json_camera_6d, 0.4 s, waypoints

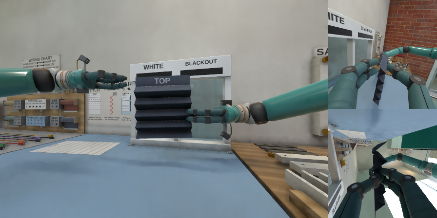R 85 19 393, -99 2 -11, 11 10 -99, 0, tips 0 -3 143, 12 2 144, -12 1 145. L -141 -95 405, 100 -3 8, 7 -8 -99, 19, tips 0 18 145, 12 -17 147, -12 -18 146. Base. Head 0 0. Camera 982, 0 -100 0
{"right": {"position": [0.085, 0.019, 0.393], "rotation": [0.006, 0.995, 0.097, 0.112, 0.095, -0.989], "gripper": 0.000, "thumb": [0.000, -0.003, 0.143], "index": [0.012, 0.002, 0.144], "middle": [-0.012, 0.001, 0.145]}, "left": {"position": [-0.141, -0.095, 0.405], "rotation": [-0.036, -0.996, 0.080, 0.075, -0.082, -0.994], "gripper": 0.019, "thumb": [0.000, 0.018, 0.145], "index": [0.012, -0.017, 0.147], "middle": [-0.012, -0.018, 0.146]}, "base": [0.000, 0.000, 0.000], "head": [-0.002, 0.001]}

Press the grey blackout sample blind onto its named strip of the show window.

{"right": {"position": [0.085, 0.018, 0.392], "rotation": [0.006, 0.995, 0.097, 0.112, 0.096, -0.989], "gripper": 0.000, "thumb": [0.000, 0.022, 0.126], "index": [0.012, -0.016, 0.134], "middle": [-0.012, -0.025, 0.127]}, "left": {"position": [-0.142, -0.095, 0.405], "rotation": [-0.037, -0.996, 0.079, 0.075, -0.082, -0.994], "gripper": 0.019, "thumb": [0.000, 0.018, 0.145], "index": [0.012, -0.018, 0.147], "middle": [-0.012, -0.018, 0.146]}, "base": [0.018, -0.029, 0.015], "head": [-0.002, 0.001]}
